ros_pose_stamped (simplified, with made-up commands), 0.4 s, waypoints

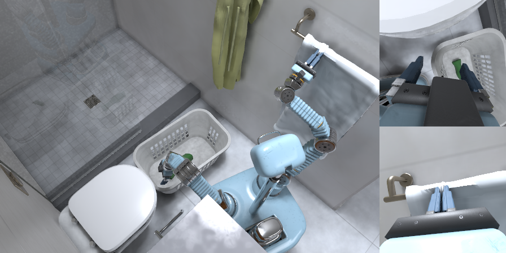R 307 -367 1227, 29 -84 47, -95 -32 0, 8. L 381 386 455, 9 33 -94, 97 -26 0, 94. Camera -328 545 2301, 44 -21 -87, -42 -91 0
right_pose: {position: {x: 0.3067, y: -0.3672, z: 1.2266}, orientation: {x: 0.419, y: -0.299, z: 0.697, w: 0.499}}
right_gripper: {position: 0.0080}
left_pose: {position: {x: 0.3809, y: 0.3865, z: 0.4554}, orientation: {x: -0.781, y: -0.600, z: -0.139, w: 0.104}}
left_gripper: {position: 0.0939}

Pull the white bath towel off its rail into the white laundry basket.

right_pose: {position: {x: 0.3081, y: -0.3720, z: 1.2278}, orientation: {x: 0.420, y: -0.300, z: 0.696, w: 0.500}}
right_gripper: {position: 0.0052}
left_pose: {position: {x: 0.3811, y: 0.3864, z: 0.4551}, orientation: {x: -0.781, y: -0.600, z: -0.139, w: 0.105}}
